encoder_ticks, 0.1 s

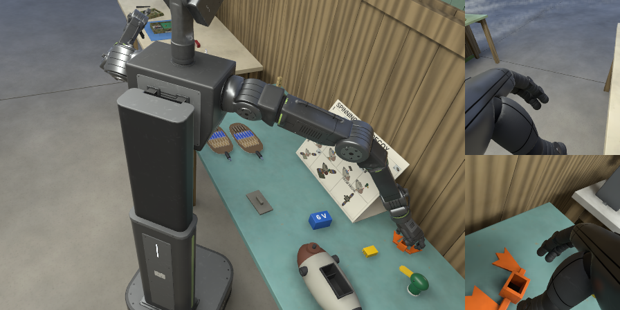R joints 24 85 -98 52 67 -20 133, 163 -808 870, 22 -11 -97, -44 -90 0, 57, tips 12 4 105, 20 74 106, 6 75 105, -9 34 56, -18 33 50. L joints 47 40 -14 60 6 -69 93, 658 564 1092, 58 -1 -82, -1 -100 0, 50, tips 12 -7 104, 20 -70 105, 6 -70 105, -8 -34 55, -18 -33 50. Torso joints 853. Base. Camera -777 -434 1888, 71 22 -67, 36 -93 8
2319,3011,936,2637,2812,1823,3566,57,12,4,105,20,74,106,6,75,105,-9,34,56,-18,33,50,2586,2507,1890,2736,2114,1266,3110,50,12,-7,104,20,-70,105,6,-70,105,-8,-34,55,-18,-33,50,853,0,0,2048

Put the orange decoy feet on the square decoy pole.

2317,3002,935,2624,2822,1826,3557,57,12,5,105,20,74,106,6,73,105,-9,34,55,-18,33,50,2586,2507,1890,2736,2114,1265,3110,50,12,-8,104,19,-70,105,6,-70,106,-8,-34,56,-18,-33,50,853,0,0,2048
